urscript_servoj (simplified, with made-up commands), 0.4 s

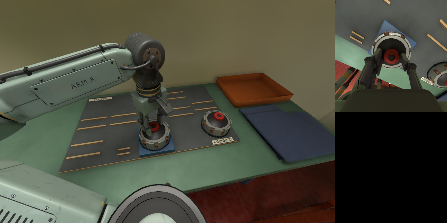R joints -72 112 60 132 -126 -96 -100, 519 -17 960, 0 0 -100, 53 -85 0, 47. Torso joints 580. Base. Camera 235 -15 1312, 69 -13 -71, -18 -98 0
servoj([-1.2533, 1.9545, 1.0465, 2.2980, -2.2007, -1.6714, -1.7400])
rq_move(155)
set_torso([0.580])
set_base([0.000, 0.000, 0.0000])

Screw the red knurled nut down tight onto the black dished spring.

servoj([-1.2820, 2.0021, 1.0569, 2.2973, -2.2243, -1.6302, -2.5417])
